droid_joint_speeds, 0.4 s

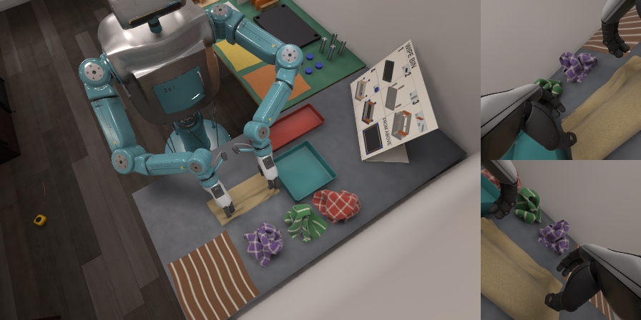R joints 63 14 -54 86 20 -85 51, 618 -74 834, 0 0 -100, 100 -2 0, 48, tips 15 16 124, 21 78 125, 4 78 125. L joints 94 28 -99 90 47 -63 75, 619 111 832, 0 0 -100, -100 2 0, 44, tips 15 -17 124, 21 -76 126, 4 -76 126. Torso joints 235. Base. Camera 912 -132 1781, -40 19 -90, 51 86 -5

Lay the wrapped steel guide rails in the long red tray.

[-0.03, 0.03, 0.00, 0.15, -0.01, -0.10, 0.04, 0.38, 0.002, -0.017, 0.000, 0.000, 0.017, 0.000, 0.000, 0.017, 0.000, 0.01, 0.05, 0.01, 0.16, -0.03, -0.08, 0.07, 0.38, 0.000, 0.021, 0.000, 0.000, -0.023, 0.000, 0.000, -0.023, 0.000, 0.000, 0.000, 0.000, 0.000]
